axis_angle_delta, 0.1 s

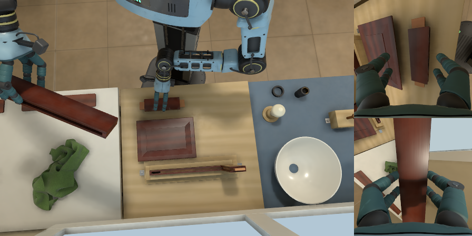R 458 -190 1357, 67 11 -73, 74 -3 67, 50, tips 19 -33 130, 19 33 131, -19 31 131, -19 -33 131. L 270 38 866, 44 0 -90, -86 -28 -43, 91, tips 19 54 131, 19 -54 131, -19 -54 131, -19 54 131. Base. Camera 502 186 1854, -17 -5 -98, -31 95 0

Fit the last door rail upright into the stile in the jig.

right position: 0.0 0.0 0.1; rotation: 0.93 -0.37 0.00 0.2; gripper: 3.5; thumb: 0.0 3.2 -1.1; index: 0.0 -4.9 -2.6; middle: 0.0 -4.8 -2.5; ring: 0.0 4.9 -2.6
left position: -0.2 0.3 -1.6; rotation: -0.51 0.80 0.32 8.2; gripper: 8.1; thumb: 0.0 -0.5 0.0; index: 0.0 0.5 0.0; middle: 0.0 0.5 0.0; ring: 0.0 -0.5 0.0
base: 0.0 0.0 0.0
